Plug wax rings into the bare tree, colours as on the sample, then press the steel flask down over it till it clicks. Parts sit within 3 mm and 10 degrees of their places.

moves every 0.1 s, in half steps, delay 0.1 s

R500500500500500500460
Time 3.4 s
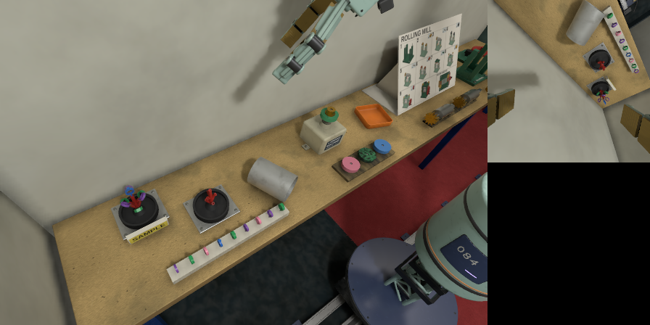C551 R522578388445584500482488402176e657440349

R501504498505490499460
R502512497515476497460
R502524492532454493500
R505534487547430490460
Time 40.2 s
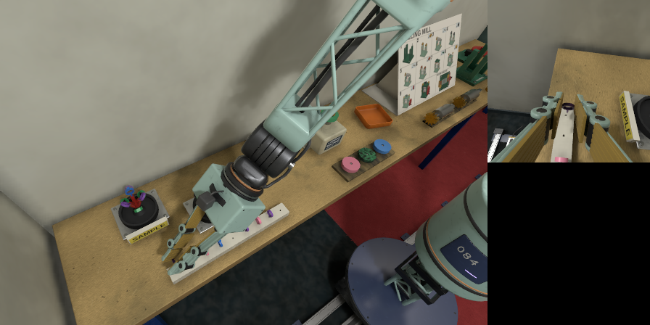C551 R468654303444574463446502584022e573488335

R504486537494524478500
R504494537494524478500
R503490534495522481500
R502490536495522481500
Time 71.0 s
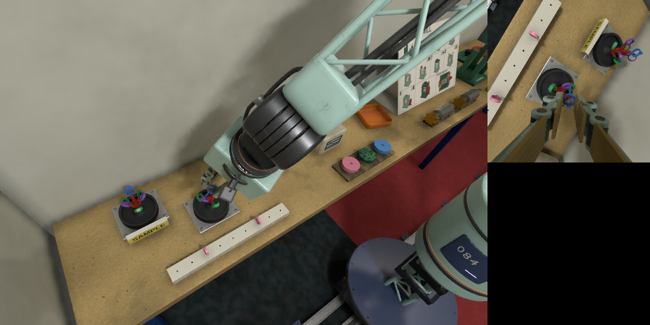C551 R487636342467589533417456536021e591471323

R490486522564414461500
R490498517560422461500
R492514514553434464500
R495532509538456474500
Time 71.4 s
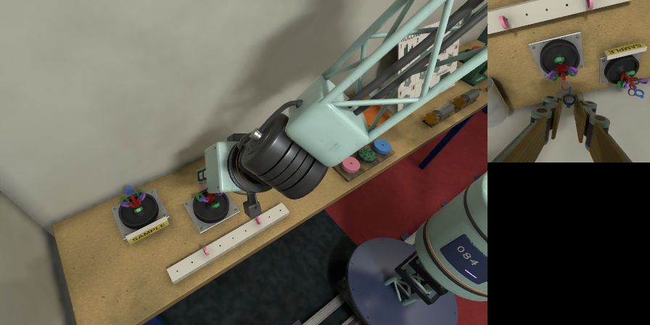C551 R485633347464580549409481464021e588474317

R500540504520480489500
R502528501
R501514498502500501500
R500502500
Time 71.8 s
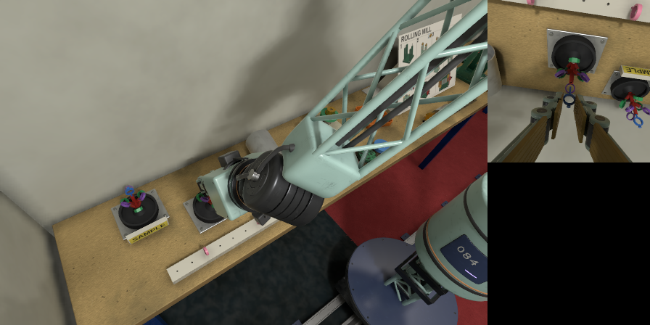C551 R484639348463575555417500444021e582480313

hold
hold
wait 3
R501502498
R501510498
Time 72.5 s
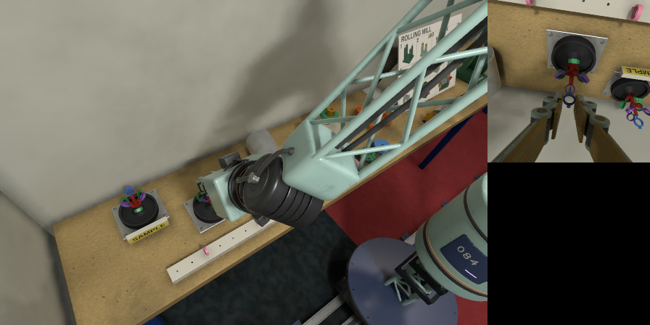C551 R484640348463574555417500444021e582480313

R501516498
R500520500
R500518500
R500512500
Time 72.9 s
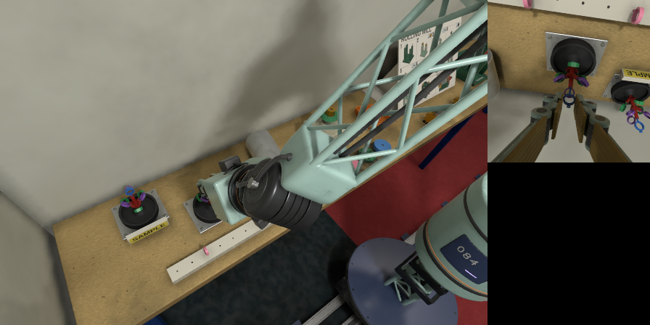C551 R484643348463574555417500444021e581482313

hold
hold
hold
R500498500500500500540
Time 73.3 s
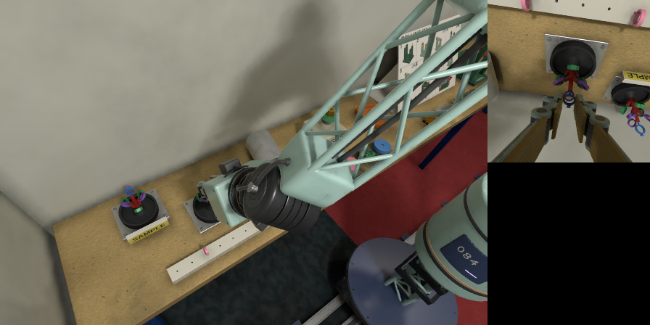C551 R484644348462574556417500444021e580483313

R500498500500500500540
R500498500500500500540
R500496500500500500540
R502492497500500500540
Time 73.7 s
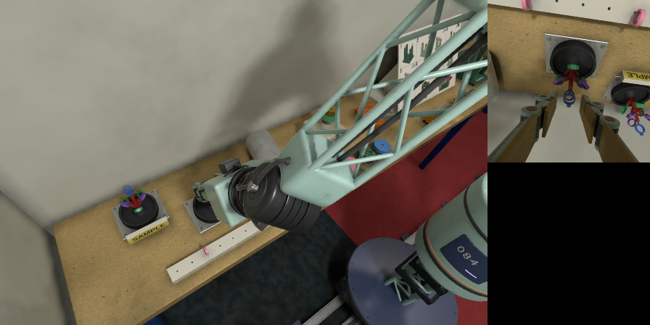C551 R484644348462574555417500444050e580483313

R505486491500500500540
R510478487500500500537
R513470486
R520462493500502500500
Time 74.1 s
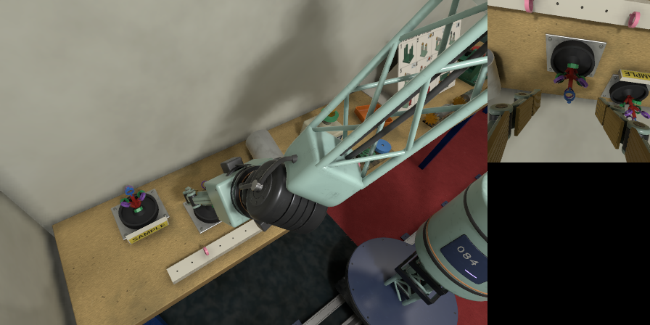C551 R485640346462574555417499444107e582481312

R532462505
R555476537501506498500
R574492568503510499500
R585510589503512499500
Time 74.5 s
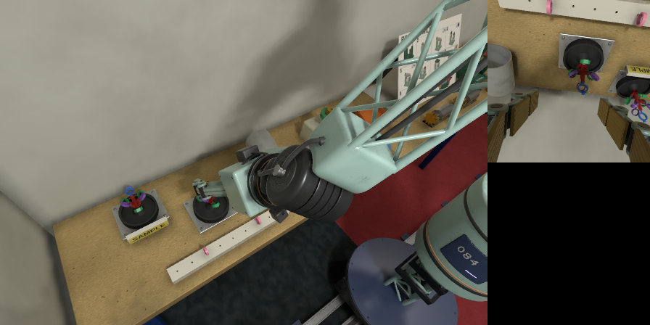C551 R492634348463574556416499446109e589474313

R588518591503512499500
R587526590504514500500
R585534589504514500500
R583536588504514500500
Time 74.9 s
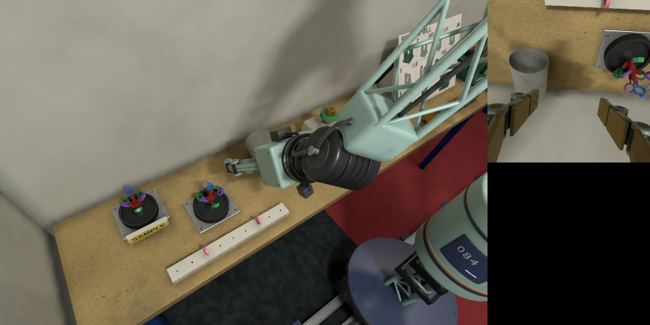C551 R512638368467573560412499453109e592471322

R581536584505512499500
R564530565504510498500
R544522544504508498500
R522510522
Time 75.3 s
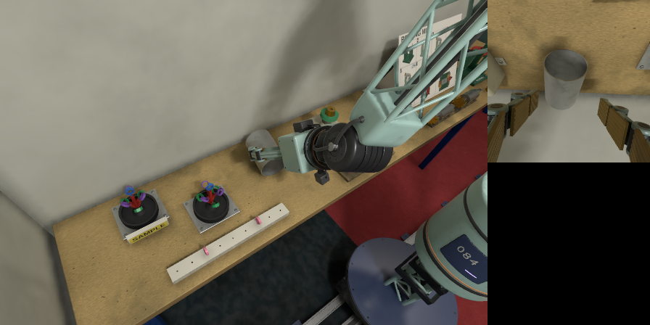C551 R527644383470571563409499459109e590472330

hold
R502500501
R500500500
R499504502
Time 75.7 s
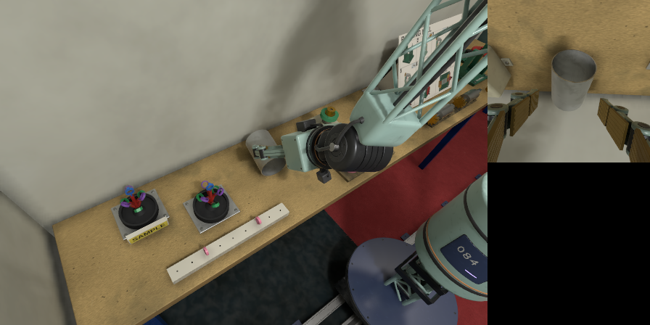C551 R529645385472571565408500460109e588473331

R495524509500502500500
R491546516
R489568523
R489574526
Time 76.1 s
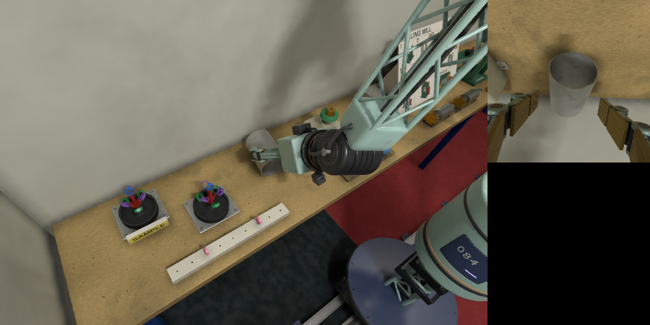C551 R527652388473571565408500461109e584477332

R489568526
R491554520
R497530510
R498510503
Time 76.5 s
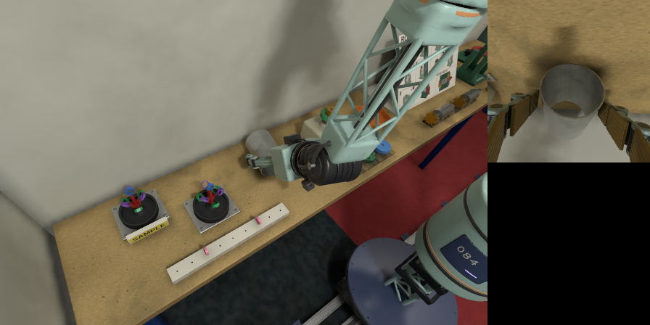C551 R525664392473571565408500461109e572488336

hold
hold
R500500500500500500467
hold
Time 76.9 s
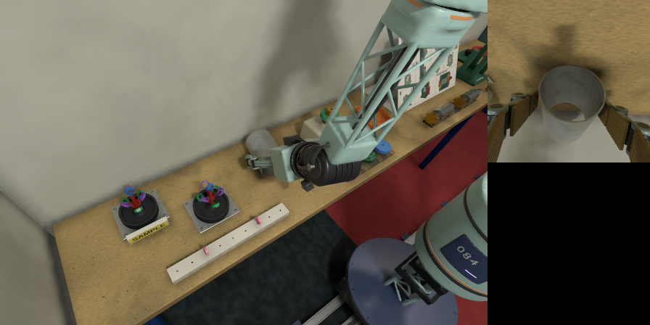C551 R525665392472571565408500461109e571489337

hold
hold
hold
hold
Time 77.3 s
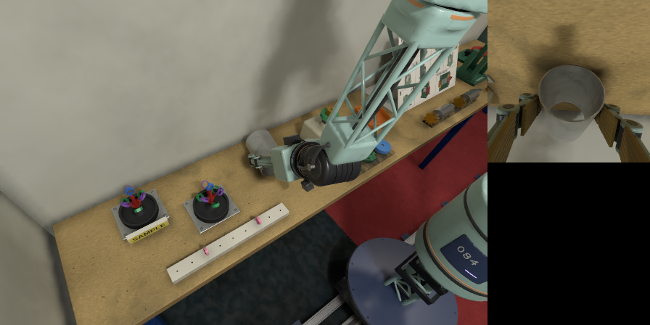C551 R525665392472571565408500461088e571489337

R500496500
R500478500
R498452499499502502500
R489424487494514515500
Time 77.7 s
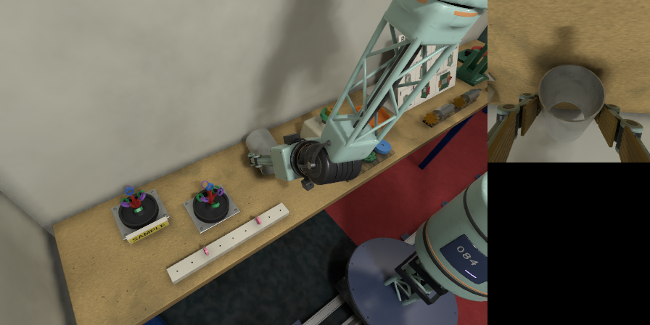C551 R525663392473571565408500461087e572488337

R475410472485528530500
R461416456476544549500
R448428446470556564500
R441438442467562569500
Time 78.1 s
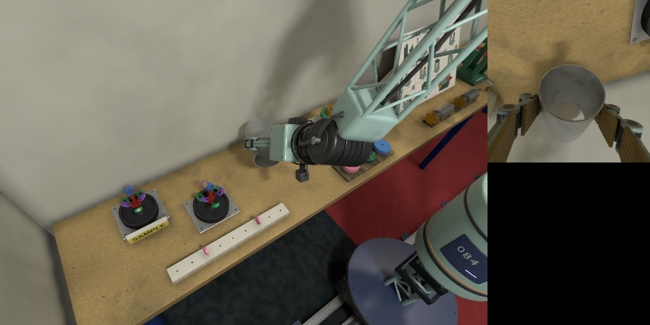C551 R519646386470572562405472486087e585476334

R444438442464562567500
R444436444462560566500
R447438448460560565500
R449440449458558564500
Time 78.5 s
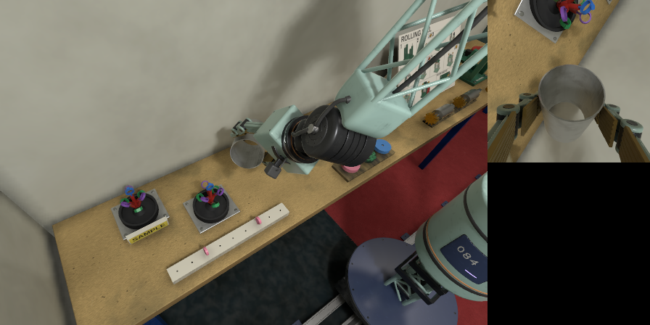C551 R507634374464572558434435539087e593469328

R450448450459558562500
R454456452460556557500
R455466453459554555500
R458470457458552552500
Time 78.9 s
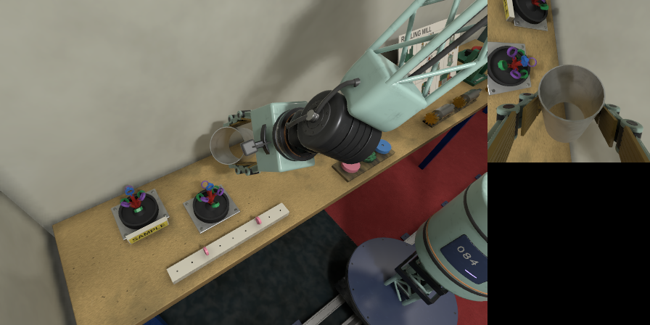C551 R497624364457572554489437577087e599465325

R460476458459550550500
R461482459459550546500
R465490461460548544500
R466494464459546543500
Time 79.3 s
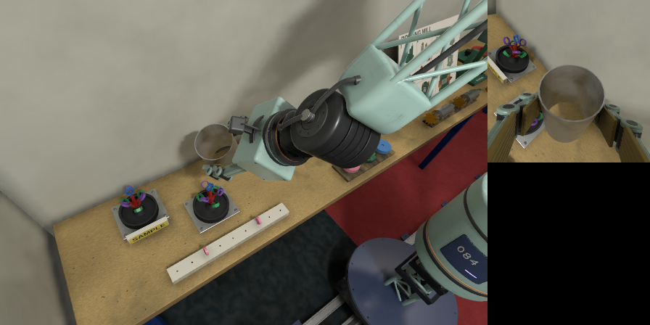C551 R490620356452572550533462586087e600464322

R472498468464540537500
R480502475472530528500
R488502484484516516500
hold
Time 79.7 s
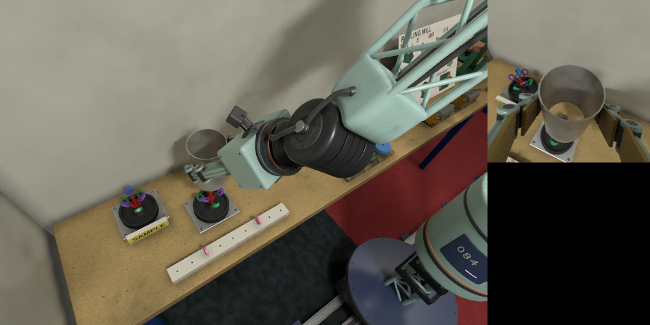C551 R484620350448571547564496577087e599466320

R500498500499500502500
hold
R500498500
R501498498
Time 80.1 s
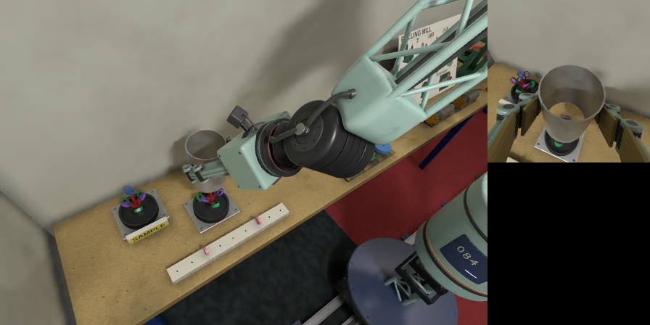C551 R483620349447571546566500575087e599466320

R502508497
R503524495
R502546497
R504566498
R503580499
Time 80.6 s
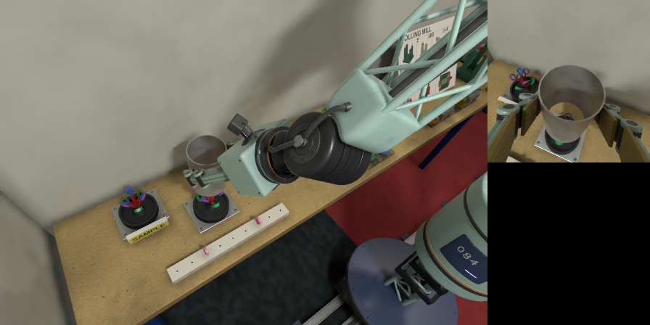C551 R483625348447571547566500575087e595468319

R500582500
R500576500
R503568499
R503554499
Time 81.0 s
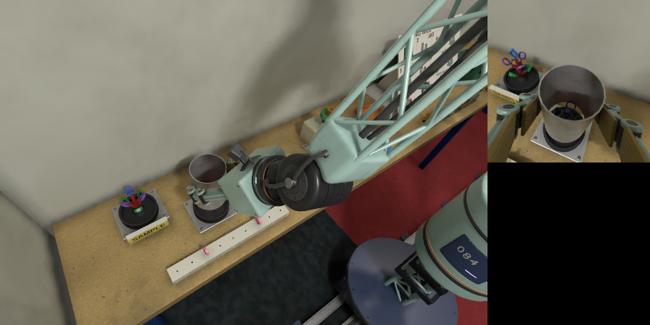C551 R483642348446570547566500575087e583478317

R503542499
R503534499
R502528501
R498530499
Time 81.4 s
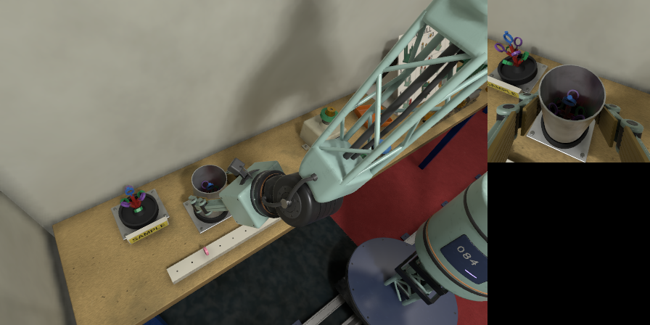C551 R484652348446570547566500575088e577485316

R498524499
R501528498
R500532500
R500528500
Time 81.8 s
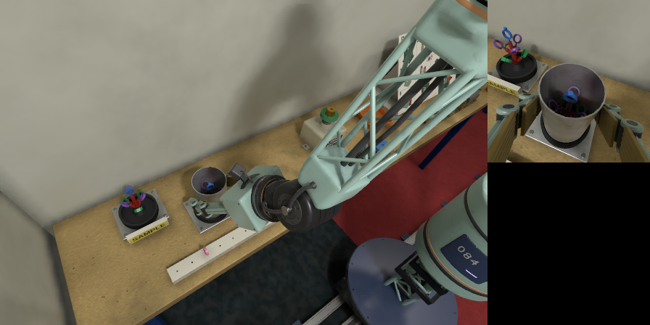C551 R484655348446569547566500575088e575487315

R500524500
hold
hold
R500508500
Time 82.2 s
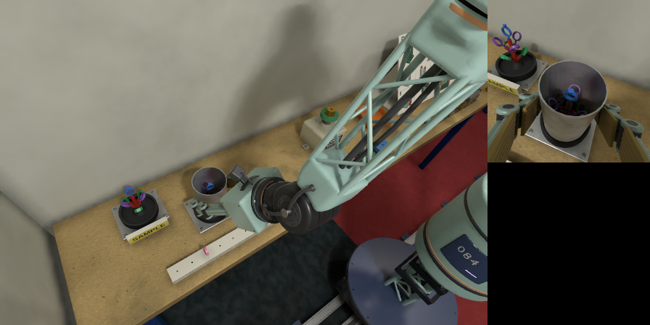C551 R484656348446569547566500575088e574488315

R500500500
R500494500
R501492498
hold
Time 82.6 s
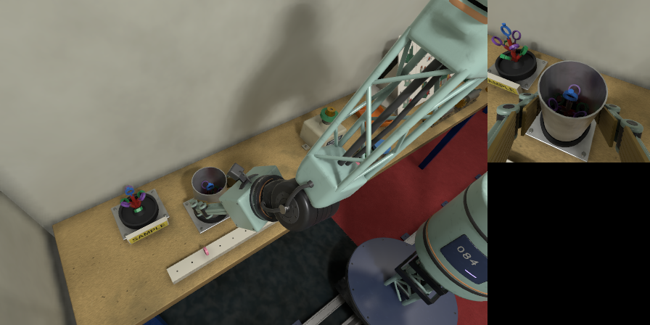C551 R484656348447571546566500575087e575487316

hold
R499496497500500500520
R499500497
hold
R501496498
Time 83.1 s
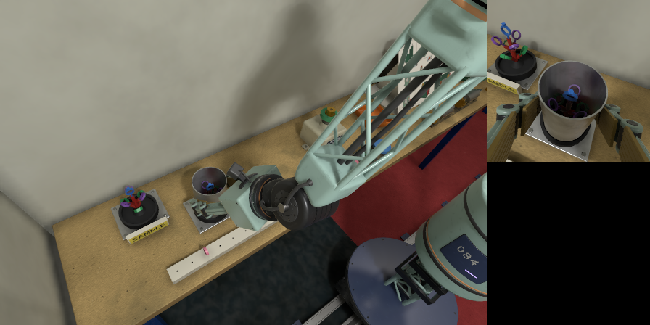C551 R484656348447571546566500575092e575487316

R511482493
R521464484
R532442472
R537426468
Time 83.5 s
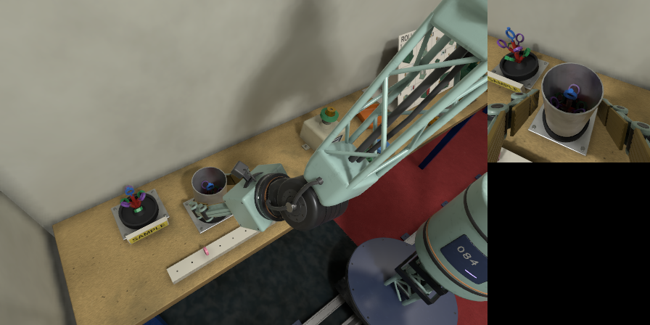C551 R486651346447571546565500576108e578484315

R541408466
R538402467
R529418473
R521442480
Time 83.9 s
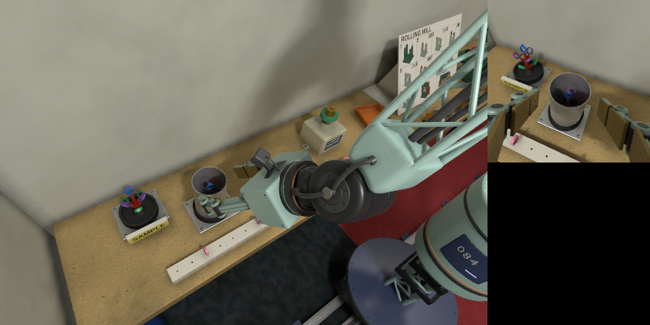C551 R493634340446571546565500576108e594470313

R509472492
hold
hold
hold
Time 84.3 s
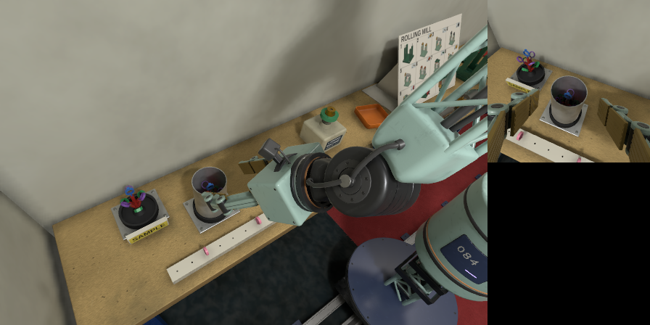C551 R496626337447571546566500576108e601465312

hold
hold
hold
hold
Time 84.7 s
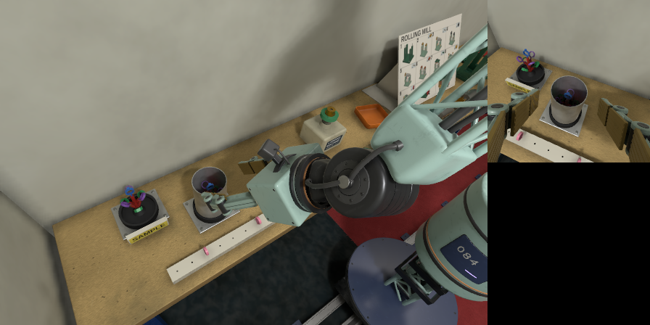C551 R496626337447571546566500575108e601465312

hold
hold
hold
